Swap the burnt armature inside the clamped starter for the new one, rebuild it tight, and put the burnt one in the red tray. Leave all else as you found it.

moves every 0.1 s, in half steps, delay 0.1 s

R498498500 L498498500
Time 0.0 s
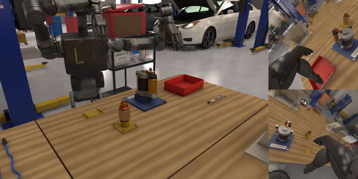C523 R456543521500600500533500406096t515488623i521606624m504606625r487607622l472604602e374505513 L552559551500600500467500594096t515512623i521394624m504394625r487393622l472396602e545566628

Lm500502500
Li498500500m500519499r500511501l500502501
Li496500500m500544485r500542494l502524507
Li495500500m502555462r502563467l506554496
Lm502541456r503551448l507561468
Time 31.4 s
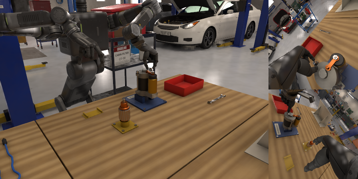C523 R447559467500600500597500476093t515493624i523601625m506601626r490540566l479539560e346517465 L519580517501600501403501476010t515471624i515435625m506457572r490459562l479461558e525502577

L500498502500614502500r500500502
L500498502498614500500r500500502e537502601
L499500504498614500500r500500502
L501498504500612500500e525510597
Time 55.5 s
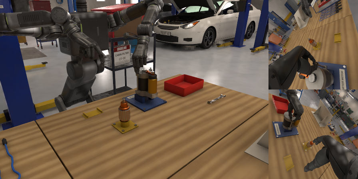C523 R448559467500600500597500476093t515493624i523601625m506601626r490540566l479539560e346517465 L500580502500600500528500596001t515465624i516442625m507455563r490458556l478458551e530496591

L500498502500472498500
L499498504500466498500e426416458
L499498504500466500500e442444469
L499498506500466502500
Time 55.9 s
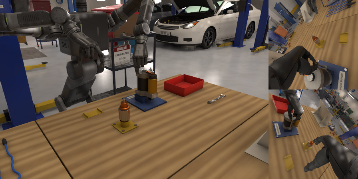C523 R447559467500600500597500476093t515493624i523601625m506601626r490540566l479539560e346517465 L500580502501600500509500600001t515465624i516442625m507455563r490458556l478458551e520483585

L501498504500464502500e514514504
L501498504500450500500e533538507
L501498504500428500500
L499498504500410500500
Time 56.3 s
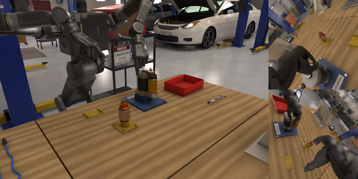C523 R448559467500600500597500476093t515493624i523601625m506601626r490540566l479539560e346517465 L500580502500600500478500598001t515465624i516442625m507455563r490458556l478458551e520484585

L500498502500396500500e496542449
L498498502500390500500e507576440
L499498504500386500500e496576433
L501498504500388500500
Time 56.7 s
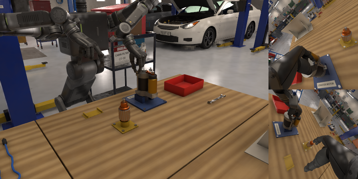C523 R447559467500600500597500476093t515493624i523601625m506601626r490540566l479539560e346517465 L500580502500600499417500556001t515465624i516442625m507455563r490458556l478458551e521494576

L499498504502388500500
L497496504502388500500
L497496504500390500500e471566443
L498496502500388500500e487602453
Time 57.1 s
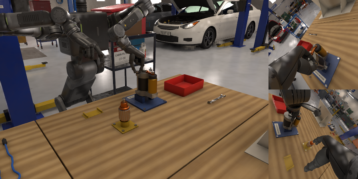C523 R447559467500600500597500476093t515493624i523601625m506601626r490540566l479539560e346517465 L500580502500600500402500478002t515465624i516442625m507455563r490458556l478458551e513503562

L499498504500390500500
Re498500502 L499498506500402500500t502492498i502509497r500499500e471538467
L499498504500440500500t500498499i500502499r500499500
L499498504500478500500t500501500i500499500r500501500
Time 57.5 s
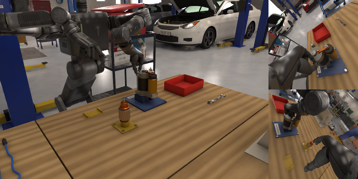C523 R448559467500600500597500476093t515493624i523601625m506601626r490540566l479539560e346516466 L500580502500600501442501419002t516465624i516442625m507455563r490457556l478458551e509517554

Li499498500r500501500
L501498504500514500500t500502500i500498500
L502498502500556500500t500502500i500498500e516498515
L500498502498594500500t500503500i500497500
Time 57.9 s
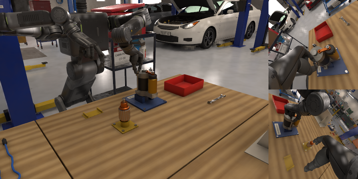C523 R447559467500600500597500476093t515493624i523601625m506601626r490540566l479539560e346516466 L500580503500600501438501421005t516467624i516439625m507455563r490458556l478458551e508518553

L500498502498612500500i499497500m500500502r500500501l500501501e533458538
L501498504500616500500r500501502
L499498504500616500500m500499503r500502503l500501501
L499498504500616502500t500501500i500499500m500501506r500501506l501501505
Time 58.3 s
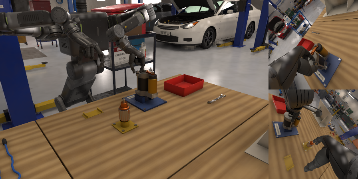C523 R447559467500600500597500476093t515493624i523601625m506601626r490540566l479539560e346516466 L500580502501600500400501491009t516470624i515436625m507455564r490459558l478459551e516511561

L500498502500614500500m500501504l501501504
L502496502500614500500m500500503r500500503
L499498504500614500500m500501504r500500502l501502503e551500589
L499498504500612500500r500500502
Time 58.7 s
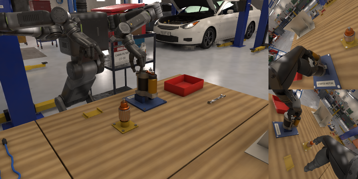C523 R448559467500600500597500476093t515493624i523601625m506601626r490540566l479539560e346516466 L500580502501600500426500568010t515470624i515435625m507455569r490460563l479460556e527509577

L501498504500602502500m499501504r500500502
L502500502500592502500r500500502l500500501e523504558
L502500500500584502500
L502498500500576502500l500499501
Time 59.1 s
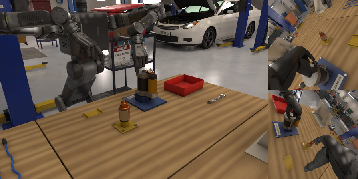C523 R448559467500600500597500476093t515493624i523601625m506601626r490540566l479539560e346516466 L500580503501600500490500600009t515470624i515435625m506457573r490460565l479462558e535510592

L502498500500568502500
L502496500498568502500l500499501
L502498502498570500500l500500501e512576502
L502498502500574500500e507598491
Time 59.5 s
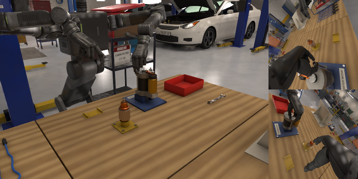C523 R447559467500600500597500476093t515493624i523601625m506601626r490540566l479539560e346516466 L500580502500600500534500594010t515470624i515435625m506457574r490460566l479461559e537514596

L501500504500580500500e496604473
L500498502500594500500e480586446
L500500502500608500500t499498501i500504500
L500498502498614500500t499497501i500505500
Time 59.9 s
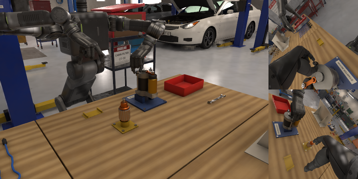C523 R448559467500600500597500476093t515493624i523601625m506601626r490540566l479539560e346516466 L500580503500600500586500551010t515471624i515435626m506457574r490460566l479461560e536534590

L498498502498606500500t500496500i501506500
L498498502500566500500t500494500i500506500
L500496502t500494500i500506500
Lt500499500i501506500
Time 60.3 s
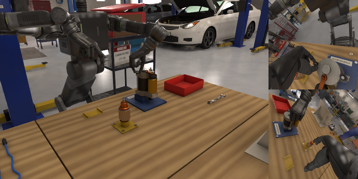C523 R447559467500600501597500476093t515493624i523601625m506601626r490540566l479539560e346516466 L500580502498600500600502493003t515467625i516442626m506457574r490460566l479461560e527537573

L501498504500490498500t501495498i501505498
L501498504500448498500t501489496i502510496m500500498r500500498l500499498e528496543
L502498502500408498500t502483494i502514494m501500497r500500497l501500497
L503498505498388498500l501500497
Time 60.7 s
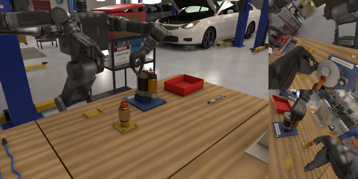C523 R447559467500600500597500476093t515493624i523601625m506601626r490540566l479539560e346516466 L500580502499600500600501507002t514467625i516443626m506457573r490460566l479461559e529536576

L501496504498390500500m500500497r500500497l501500497e537478587
L499496504498402502500i503515494m500500497r500500497e526454565
L500496502498412502500t503487496m500500497r500500497l500500498
L499496504500418500500m500500497r500500497l500500498
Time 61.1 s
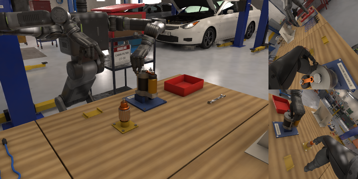C523 R447559467500600500597500476093t515493624i523601625m506601626r490540566l479539560e346516466 L500580502500600500561500579000t514465624i516442626m506456569r490460561l479461555e537532593

L499496504500418500500e505478519
L499496504498420500500t504486496m500500497r500499497l500499498
L499496506498418500500e496498487
L499496504500412500500m500500497l500499498
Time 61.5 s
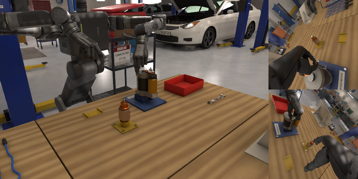C523 R448559467500600500597500476093t515493624i523601625m506601626r490540566l479539560e346516466 L500580502500600500508500600000t514465624i517442626m507456566r491460558l479460553e539526597

L497496504500406500500t504487496m500499498r499499499
L497496504500396498500
L498498502500390498500e463494411
L498496502500384498500m500499499r500498499l500499499
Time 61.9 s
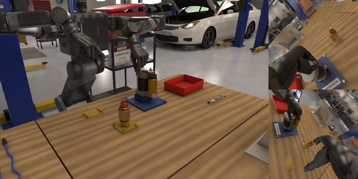C523 R448559467500600500597500476093t515493624i523601625m506601626r490540566l479539560e346516466 L501580502499600500441499581001t515464624i517442626m507455563r490459557l479459551e536527588

L498496502500384498500e445492402
L498498502500384498500e438466407
L497498504502386498500e431438414
Re500504500 L497496504502384498500e423428423
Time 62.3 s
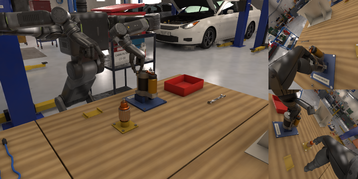C523 R448559467500600500597500476093t515493624i523601625m506601626r490540566l479539560e346516466 L500580502499600500401500511001t515465624i517442626m507455563r490457556l478458550e525524570

L500496502500382498500e429460434
L500496502500382498500
L500496502500384500500t503489496i501513495e454518456
Re498506500 L500496502500420500500t501495499i500506499
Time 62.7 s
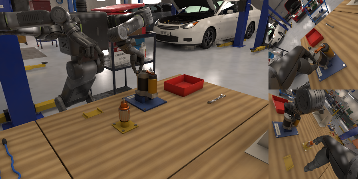C523 R447559467500600500597500476093t515493624i523601625m506601626r490540566l479539560e346516466 L500580502500600500425500434001t515465624i517442626m507455562r490457556l478458550e512517557

L500496502500464500500t500501500i500499500e482496485
Li501499500
Lt500502500i500498500
Lt500502500i500498500
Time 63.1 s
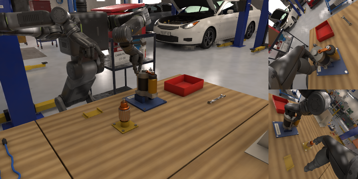C523 R447559467500600500597500476093t515493624i523601625m506601626r490540566l479539560e346516466 L500580502500600501445500416004t515466625i517440626m507455562r490457556l478458550e508517553

Lt500504500i500496500m500500501
Lt500504500i499496499m500500502r500501502l500501501
Lm500501504r500502506l500502505
Lm500503506r500501505l500502504
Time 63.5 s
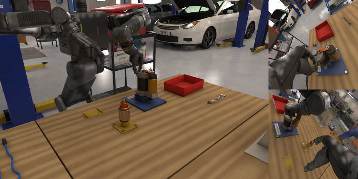C523 R447559467500600500597500476093t515493624i523601625m506601626r490540566l479539560e346516466 L500580502500600501445500417009t515470625i516436626m507455563r490457556l478459551e508517553

L499498504500518500500m500501508r500503504l501501506
Re498504500 L499498504500560500500r500502504e522504516
L499498504498596500500m500499504l501500504e533484532
L499498504498612500500l500500502e534458540
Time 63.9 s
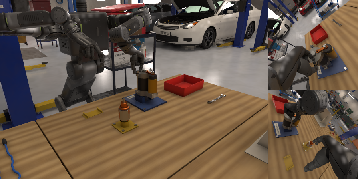C523 R447559467500600500597500476093t515493624i523601625m506601626r490540566l479539560e346516465 L500580502500600501424500435010t515471625i516435625m507456572r490461563l479461558e510517555

L501496504500616498500m500500502r500499501
L499496504500614500500r500499501
L500498502500614500500r500499501
L502498502500614500500
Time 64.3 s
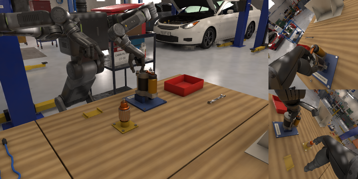C523 R447559467500600500597500476093t515493624i523601625m506601626r490540566l479539560e346517465 L500580502500600500401500514010t515471625i516435625m507456574r490460565l478461559e519509565

L499498504500614500500r500500501
L499498504500616502500e552504591
L499500504500612502500
L502498502498602500500e531506572
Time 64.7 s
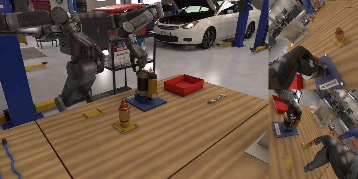C523 R448559467500600500597500476093t515493624i523601625m506601626r490540566l479539560e346517465 L500580502500600500435500576011t515471625i516435625m507456574r490460566l478461559e530509582

L501500504500592502500
L502498502500582502500
L502498500500572502500
L502498500500568502500
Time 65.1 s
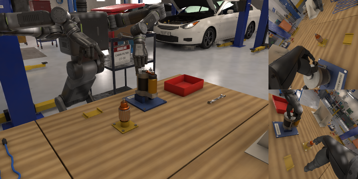C523 R447559467500600500597500476093t515493624i523601625m506601626r490540566l479539560e346517466 L500580503501600500505500600011t515471625i516435625m507456574r490460566l478461559e536510595

L502498500500568500500
L502498500498572500500e511580498
L500498502498576500500e506602487
L501500504500584500500e493608467
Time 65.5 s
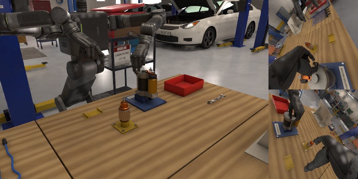C523 R447559467500600500597500476093t515493624i523601625m506601626r490540566l479539560e346517466 L500580502500600500553500585011t515471625i516435625m507456574r490460566l478461559e538519595

L502498502500598500500
L502500502500612500500t500495500i500503500
L498498502500618500500t500494500i500504500
L498498502500600500500i500504500
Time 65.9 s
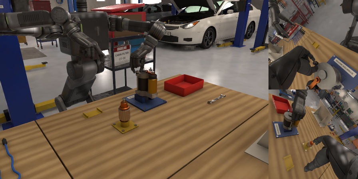C523 R448559467500600500597500476093t515493624i523601625m506601626r490540566l479539560e346517466 L501580503500600500596500528008t515469625i516436625m507456574r490460566l478461559e534535585

L498496502500554500500t500495500i500504500
L499496504500518498500t500500499i500504500
Lt500500499i500504500
L501498504500484498500i501505500
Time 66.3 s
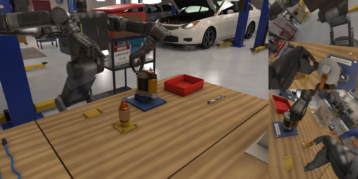C523 R447559467500600500597500476093t515493624i523601625m506601626r490540566l479539560e346517465 L500580502499600500600501493004t515467625i516441625m507456574r490460566l478461559e527536573

L502500502500440498500t500495499i500502499
L502500502500402498500t501489497i501507497m500500498r500500498l501500499e545500586
L503498505498388500500t502484495i502511495m500500497r500500497l501500497
L501498504498392500500t502485495i502514495e536470583
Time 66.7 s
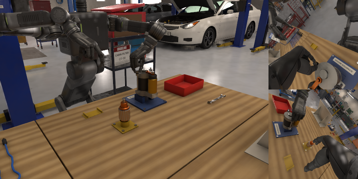C523 R447559467500600500597500476093t515493624i523601625m506601626r490540566l479539560e346517465 L500580502500600501592499540002t515466624i516442625m507456573r490460565l479461559e532536582

L500498502498404502500t502487496m500500497r500500497l501500497
L498496502498414500500m500500497r500500497e515452545
L500496502498420500500m500500497r500500497l500500498
L499498504498422500500m500500497r500500497l500500498e504472515
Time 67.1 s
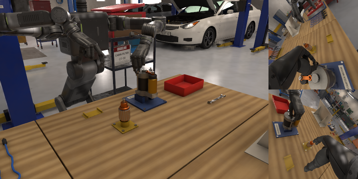C523 R447559467500600500597500476093t515493624i523601625m506601626r490540566l479539560e346517466 L500580502500600500546500589001t514465624i516442625m507456569r491460561l479461555e538529596

L499498504500422500500e500498500
L499498504500420500500m500500497r500499497l500499498
L500498502500412500500
L499498504500404500500m500500497l500499498
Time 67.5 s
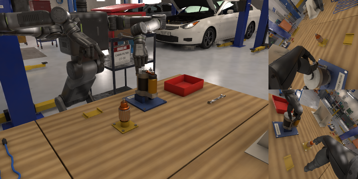C523 R447559467500600500597500476093t515493624i523601625m506601626r490540566l479539560e346517466 L500580502500600500491500600001t514464624i516442625m507456566r491460558l479460553e538526596

L499498504500396500500m500500497r499499499
L500498502500388500500e465496413
L500498502500386500500
L499498504502384498500m500499499r500499499l500499499e445492402
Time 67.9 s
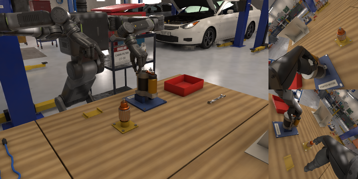C523 R447559467500600500597500476093t515493624i523601625m506601626r490540566l479539560e346517465 L500580502500600499424500566001t515465624i516442625m507456563r490459557l479459551e533526583

L499498504502384498500e436462407
Re500498500 L499498504502384498500e429432414
L499498504502382500500e421426425
L499496504500384500500
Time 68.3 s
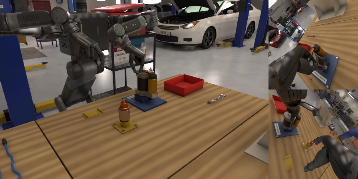C523 R447559467500600500597500476093t515493624i523601625m506601626r490540566l479539560e346517465 L500580502501600500401501488001t515465624i516442625m507455562r490458556l478458551e521519565

L499496504500384500500e450520447
L499498504500388500500t502490497i502511496r500499500e458518461
L499496504500426500500t501496499i501504499
L499496504500468500500t499500500i500499500r500501500e485494490
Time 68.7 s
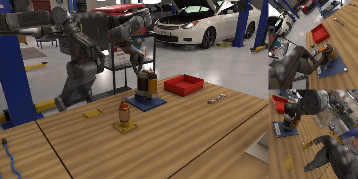C523 R448559467500600500597500476093t515493624i523601625m506601626r490540566l479539560e346517465 L500579502501600500440501420002t515465624i516442625m507455562r490458556l478458551e510518554

L499498504t500501500i500499500r500501500
L500498502500506500500t500501500i500498500
Re498502500 L500498502500544500500t500502500i499498500e513500510
L500498502500586500500t500504500i499496500e531494523
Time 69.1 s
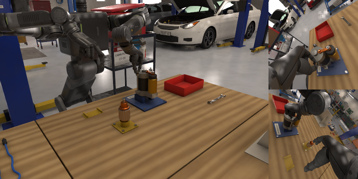C523 R447559467500600500597500476093t515493624i523601625m506601626r490540566l479539560e346517465 L500579502500600501441501419005t515467624i516439626m507455562r490458556l478458550e508517553

L500498502498610500500t500503500m500500501l500500501e535464538
L501498504500616500500m500500502r500501502l500501501
L501496504500614500500t500501500m500503504r500501504l500501503
L499498504500614502500m499501505l501502506
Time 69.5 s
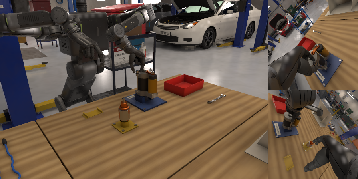C523 R447559467500600500597500476093t515493624i523601625m506601626r490540566l479539560e346517465 L500579502501600500401501484010t515470624i515436626m507455564r490459557l478459551e515511561

L499498504500616502500m499502505r500500506
L499498504500616500500m499500507l500501502
L500498502500614500500m500500505r500500504l500500502e551498587
Re498496502 L500498502500612500500m500499504
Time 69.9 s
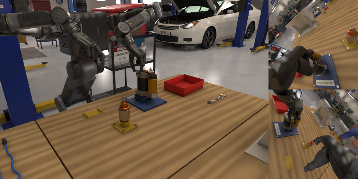C523 R448559467500600500597500476093t515493624i523601625m506601626r490540566l479539560e346517465 L500580503500600500422500563009t515471624i515435626m506457571r490460563l478461557e527509576

L501498504498606502500r500500502
L501498504498596502500l500500502e526506565
L502500502500588502500m500500501
L502498500500576502500
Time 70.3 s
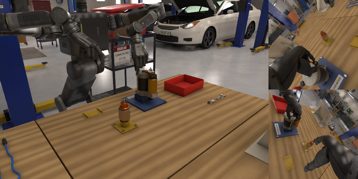C523 R448559467500600500597500476093t515493624i523601625m506601626r490540566l479539560e346517465 L500580503501600500486500599010t515471624i515435626m506457573r490460566l478461559e535510592

L502496500500570502500
L502498500500568500500l501500500
L502498500498572500500e512570502
L502498500498574500500e509598491
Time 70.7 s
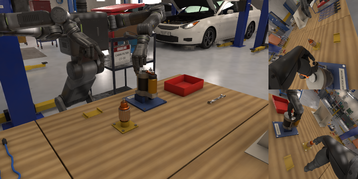C523 R447559467500600500597500476093t515493624i523601625m506601626r490540566l479539560e346517465 L500579502500600500536500593009t515471624i515435626m506457574r490460566l479461559e537513596

L502498502500578500500e498602473
L501500504500592500500e483594451
L499498504500606500500t500498500i500503500
L498500502500616500500t501495500i501506500
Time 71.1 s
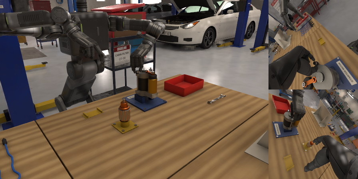C523 R448559467500600500597500476093t515493624i523601625m506601626r490540566l479539560e346517466 L501579503500600500584500555009t515471624i515435626m506457574r490460566l479461559e536533591

L498498500500612500500i501506500
L500498502500576500500t500495500i501506500
L499496504t500501500i501507500
Lt500499500i500504500
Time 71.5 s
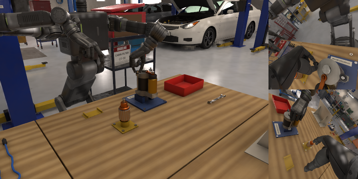C523 R447559467500600501597500476093t515493624i523601625m506601626r490540566l479539560e346517466 L500580502499600500600501494003t515467625i516441626m506457574r490460566l479461559e527537574

Lt501493498i501507497m500500499
Lt501486496i501511495m500500497r500500497l500500497
Lt502483495i503515494
L502498502500480500500t502485495m500500497
